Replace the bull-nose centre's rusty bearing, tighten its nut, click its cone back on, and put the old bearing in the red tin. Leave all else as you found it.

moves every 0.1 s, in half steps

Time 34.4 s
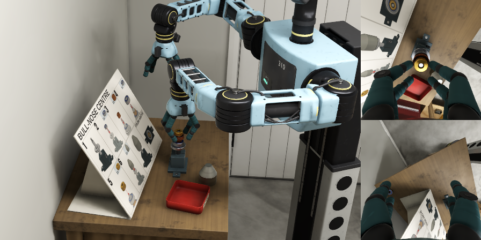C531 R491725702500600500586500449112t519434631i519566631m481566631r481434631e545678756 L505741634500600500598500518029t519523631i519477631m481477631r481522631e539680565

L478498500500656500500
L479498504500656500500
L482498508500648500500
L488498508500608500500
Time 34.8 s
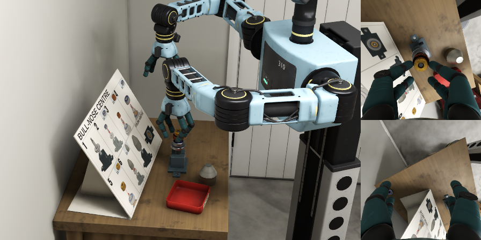C531 R491725702500600500586500449112t519434631i519566631m481566631r481434631e545678756 L501741634500600500580500439029t519523631i519477631m481477631r481522631e538680567

L494500504500562500500
hold
hold
hold
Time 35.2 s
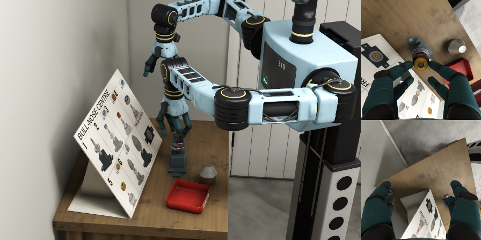C531 R491725702500600500586500449112t519434631i519566631m481566631r481434631e545678756 L500741635500600500567500426029t519523631i519477631m481477631r481522631e538680568

hold
Lt500496500i500505500m500505500r500496500
hold
Lt500496500i500505500m500505500r500496500
Lt500496500i500505500m500505500r500496500
Lt500498499i500505498m500505498r500496499
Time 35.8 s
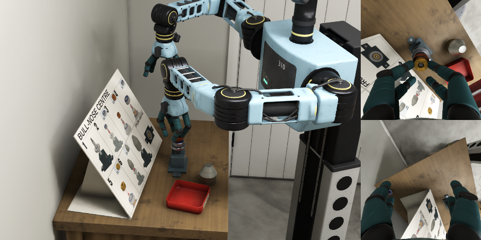C531 R491725702500600500586500449112t519434631i519566631m481566631r481434631e545678756 L500741635500600500567500426022t519519631i519481632m481483631r481518631e538680568

Lt500492497i500515495m500513495r500487496
Lt500486494i500524489m500521490r500480491
Lt500484494i500526488m500520490r500480490
L505498498500492500500t500483493i500527487m500515492r500485492
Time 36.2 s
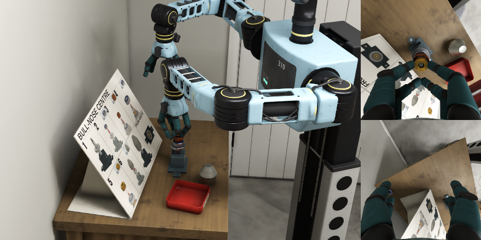C531 R491725702500600500586500449112t519434631i519566631m481566631r481434631e545678756 L500741635500600500567500426019t519518630i519483631m481495627r481507627e538680568

L511496494500452500500m500513493r500487493
L517496490500404500500
L523496490499366502500
L527496492499348502500
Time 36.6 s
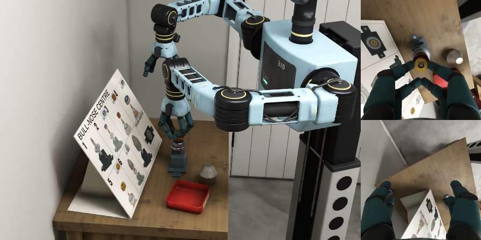C531 R491725702500600500586500449112t519434631i519566631m481566631r481434631e545678756 L502741634500600500591500458018t518517630i519483631m481495626r481506627e538680566

L529498497502342501500
L529498503502340501500
L527498507502338501500
L525496512500338500500
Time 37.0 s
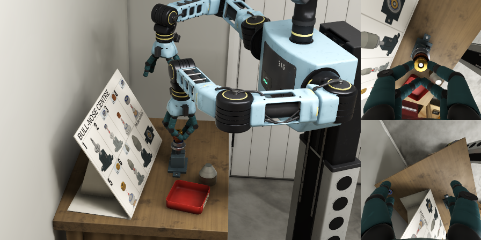C531 R491725702500600500586500449112t519434631i519566631m481566631r481434631e545678756 L506741634500600500591500542018t518517630i519483631m481495626r481506627e539680565

L521496517500338500500
L516496519500338500500
L510498523502338501500
L505498524502338501500
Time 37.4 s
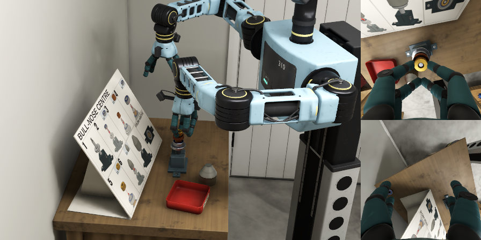C531 R491725702500600500586500449112t519434631i519566631m481566631r481434631e545678756 L508741637500600499525500597018t518517630i519483631m481495626r481506627e538679567

L499498523502338501500
L495496524500338500500
L490496520499338502500
L484498517499338502500
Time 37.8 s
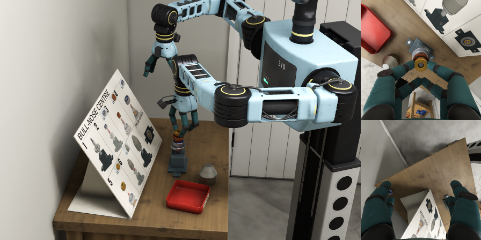C531 R491725702500600500586500449112t519434631i519566631m481566631r481434631e545678756 L508741641501600500441500581018t518517630i519483631m481495626r481506627e538679571

L482498512499338502500
L480496507501338503500
L478496502501338503500
L478496495500338500500
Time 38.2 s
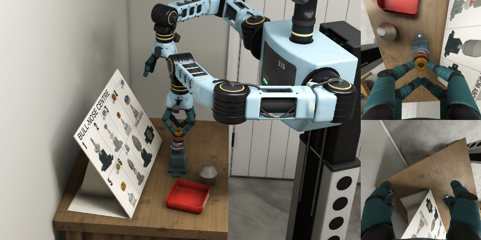C531 R491725702500600500586500449112t519434631i519566631m481566631r481434631e545678756 L504741643500600500400500506018t518517630i519483631m481495626r481506627e537679574

L479498489500338500500
L480498485500338500500
L484496481499338502500
L490496477499338502500
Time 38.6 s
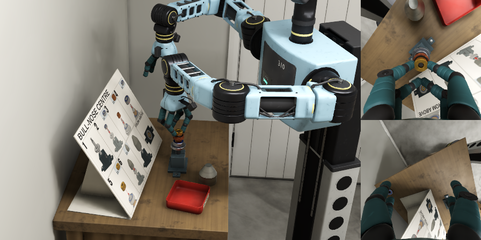C531 R491725702500600500586500449112t519434631i519566631m481566631r481434631e545678756 L500741641500600500433500426018t518517630i519483631m481495626r481506627e537679574

L495496474499338502500
L500498474500346500500
L502498479500388500500
L503498488500436500500
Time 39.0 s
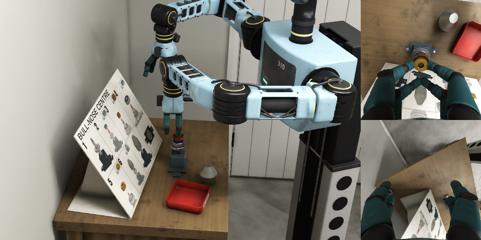C531 R491725702500600500586500449112t519434631i519566631m481566631r481434631e545678756 L499741638500600500508500400018t518517630i519483631m481495626r481506627e537678571

hold
L503498497
hold
hold
L503496499500504500500t500488496i500521491m500510495r500490495
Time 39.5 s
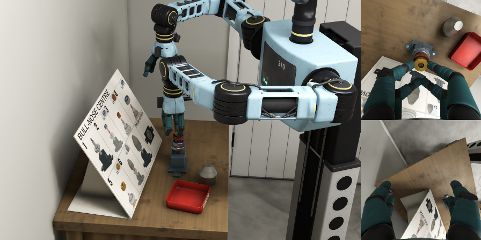C531 R491725702500600500586500449112t519434631i519566631m481566631r481434631e545678756 L499741637500600500520500402018t518517630i519483631m481495626r481506627e538678571

L504496500500510500500t500496499i500507498m500503499r500497499
L503498503500526500500t500501500i500499500m500499500r500501500
L504498506500546500500t500503500i500497500m500497500r500503500
L504498512500582500500t500504500i500497500m500496500r500503500
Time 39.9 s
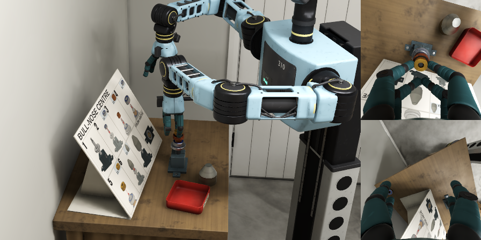C531 R491725702500600500586500449112t519434631i519566631m481566631r481434631e545678756 L499741638500600500508500400023t518520630i519480631m481494627r481508627e537678571

L506498517500616500500
L511498520500640500500t500500499r500502500
L516500519500650500500t500498500m500496501r500504501
L519500516500654500500t500499500m500491502r500508502
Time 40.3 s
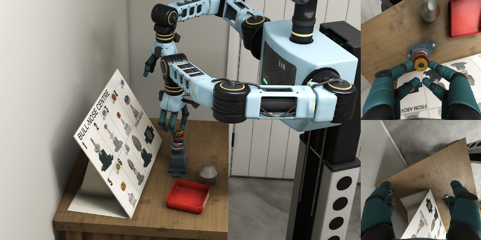C531 R491725702500600500586500449112t519434631i519566631m481566631r481434631e545678756 L500741641500600500444500417026t518521630i519478631m481490627r481511627e537678574

L523500513500656500500t500501501i500499500m500490503r500509503
L524498510500656500500
L526498504500656500500m500495502
L527498498500656500500m500496501r500503501
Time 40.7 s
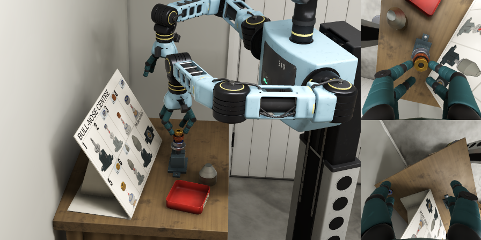C531 R491725702500600500586500449112t519434631i519566631m481566631r481434631e545678756 L503741643500600500401500488028t518522631i519478631m481481630r481519630e537679574

L526500493500656500500m500497501r500503501
L526500489500656500500
L524500484500656500500t500501500
L519498480500656500500
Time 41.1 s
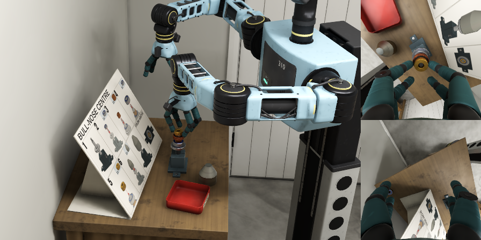C531 R491725702500600500586500449112t519434631i519566631m481566631r481434631e545678756 L507741641500600500425500567028t518522631i519478631m481478631r481522631e537679571

L515498478500654500500m500499500
L510498476500656500500
L504498474500656500500
L500498474500656500500
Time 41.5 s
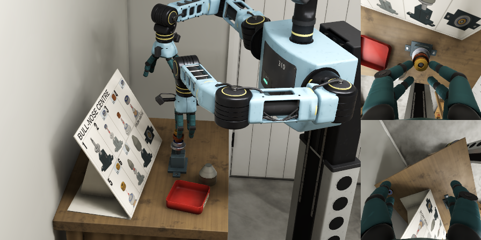C531 R491725702500600500586500449112t519434631i519566631m481566631r481434631e545678756 L509741638500600500501500600029t518523631i519478631m481478631r481522631e538679567

L495498474500656500500
L489500478500656500500
L486500481500656500500
L482500486500654500500
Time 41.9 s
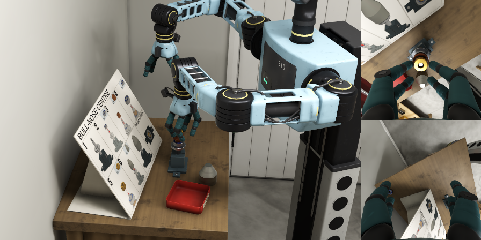C531 R491725702500600500586500449112t519434631i519566631m481566631r481434631e545678756 L507741635500600500576500565029t518523631i519477631m481477631r481522631e539679565

L479498489500654500500
L479498494500656500500
L478498500500656500500
L479500504499656502500
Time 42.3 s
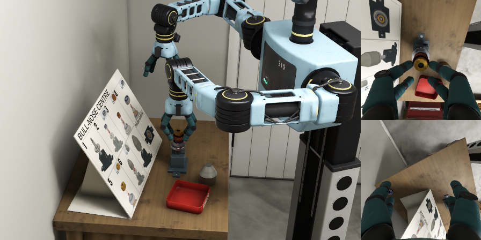C531 R491725702500600500586500449112t519434631i519566631m481566631r481434631e545678756 L503741633500600500599500486029t518523631i519477631m481477631r481522631e538680565

L482500508499648502500
L488500508500608500500
L494498504500562500500
L499498502500526500500
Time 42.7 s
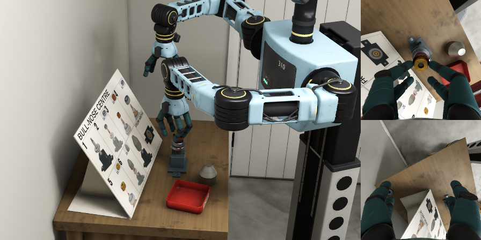C531 R491725702500600500586500449112t519434631i519566631m481566631r481434631e545678756 L500741635500600500570500429029t518523631i519477631m481477631r481522631e538680568

L503498499
hold
hold
Lt500496500i500506500m500504500r500495500
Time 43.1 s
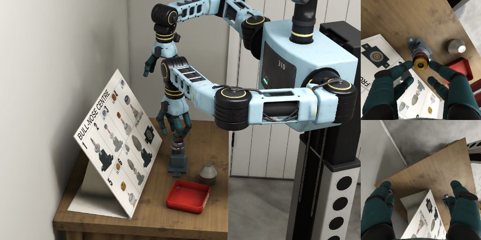C531 R491725702500600500586500449112t519434631i519566631m481566631r481434631e545678756 L500741635500600500567500426029t518523631i519478631m481478631r481522631e538680568

hold
Lt500496500i500506500m500504500r500495500
Lt500496500i500501499m500504500r500496500
Lt500498499i500506498m500504499r500496499
Lt500491497i500517494m500513496r500487495
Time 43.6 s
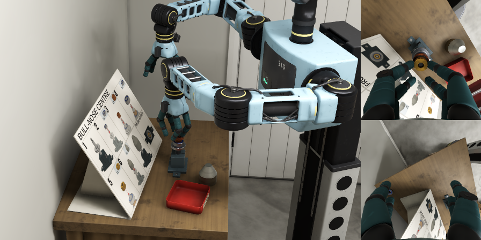C531 R491725702500600500586500449112t519434631i519566631m481566631r481434631e545678756 L500741635500600500567500426022t518519631i519481632m481483631r481516631e538680568

Lt500486494i500526489m500520491r500479490
Lt500484494i500528487m500520490r500479489
L505498498500492500500t500483493i500528486m500515492r500485492
L509498493500452500500m500513493
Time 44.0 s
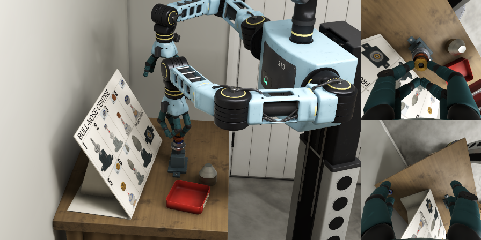C531 R491725702500600500586500449112t519434631i519566631m481566631r481434631e545678756 L500741635500600500568500427019t518518630i519483631m481494627r481505626e538680568

L517498490500404500500i500528487
L522498489500366500500
L527498492500348500500
L528498496500342500500
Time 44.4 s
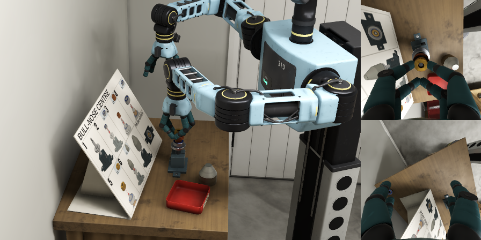C531 R491725702500600500586500449112t519434631i519566631m481566631r481434631e545678756 L503741633500600500597500478018t518517630i519483631m481493627r481504626e538680566

L530498501500338500500
L527498507500338500500
L525498512500338500500
L521498517500338500500
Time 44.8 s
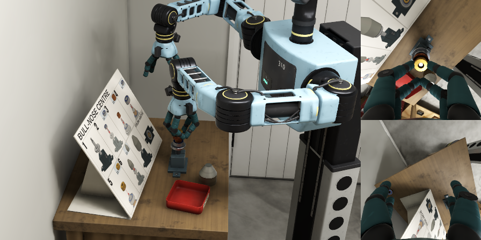C531 R491725702500600500586500449112t519434631i519566631m481566631r481434631e545678756 L507741634500600500579500561018t518517630i519483631m481493627r481504626e539679565

L516498519500338500500
L511498522499338502500
L505498524499338502500
L501498524499338502500
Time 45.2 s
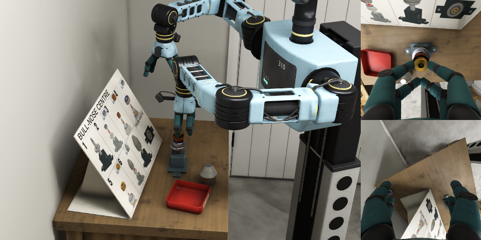C531 R491725702500600500586500449112t519434631i519566631m481566631r481434631e545678756 L508741638500600499503501600018t518518630i519483631m481493627r481504626e538679568

L495498522502338501500
L490498520502338501500
L485498516502338501500
L482498512499338502500
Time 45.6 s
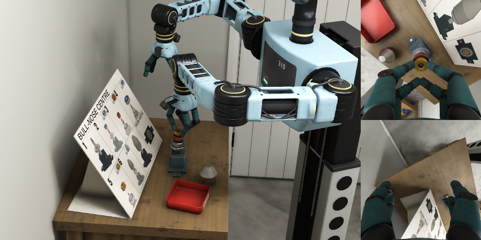C531 R491725702500600500586500449112t519434631i519566631m481566631r481434631e545678756 L507741642500600500425500566018t518518630i519483631m481493627r481504626e537679571

L480498507499338502500
L478498502499338502500
L478498495502338501500
L479498489502338501500
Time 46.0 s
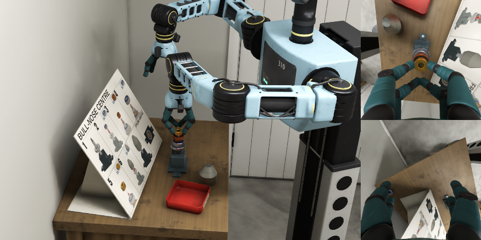C531 R491725702500600500586500449112t519434631i519566631m481566631r481434631e545678756 L503741643500600500401500483018t518518630i519483631m481493627r481504626e537679574

L480498485500338500500
L484498481500338500500
L487498478499338502500
L493498474499338502500
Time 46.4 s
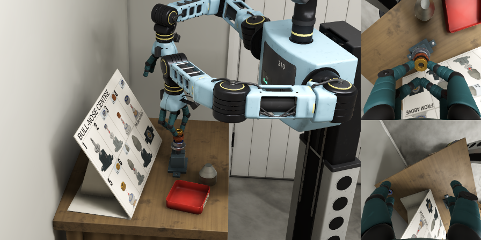C531 R491725702500600500586500449112t519434631i519566631m481566631r481434631e545678756 L500741640500600500451500413018t518517630i519483631m481493627r481504626e537678573

L500498474500346500500
L502498479500388500500
L503498488500436500500
hold
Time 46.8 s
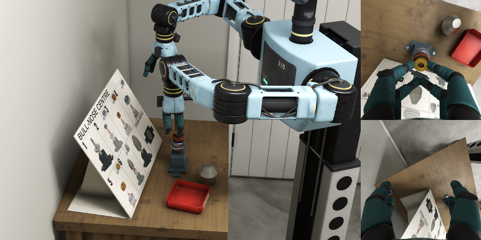C531 R491725702500600500586500449112t519434631i519566631m481566631r481434631e545678756 L499740637500600500516500401018t518517630i519483631m481493627r481504626e538677571

hold
hold
hold
L503498499500504500500t500488496i500522491m500510496r500491496
L503498499500510500500t500496499i500508498m500503499r500497499
